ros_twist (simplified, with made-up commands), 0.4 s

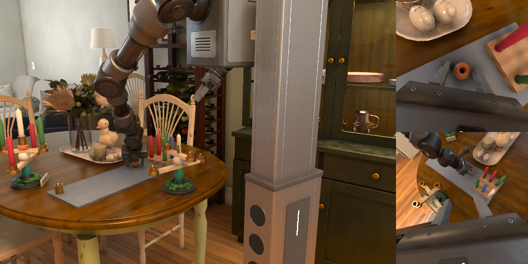R 443 -77 327, 27 58 -76, 91 -42 0, 53. L 625 140 25, 57 -25 -78, -40 -92 0, 53. Base. Camera -740 749 525, 79 -56 -23, -58 -82 0

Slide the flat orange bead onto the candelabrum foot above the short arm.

right_twist: {linear: {x: 0.000, y: 0.000, z: 0.000}, angular: {x: 0.00, y: 0.00, z: 0.00}}
right_gripper: {position: 0.053}
left_twist: {linear: {x: 0.000, y: 0.000, z: 0.000}, angular: {x: 0.00, y: 0.00, z: 0.00}}
left_gripper: {position: 0.028}
cmd_vel: {linear: {x: 0.000, y: 0.000}, angular: {z: 0.000}}
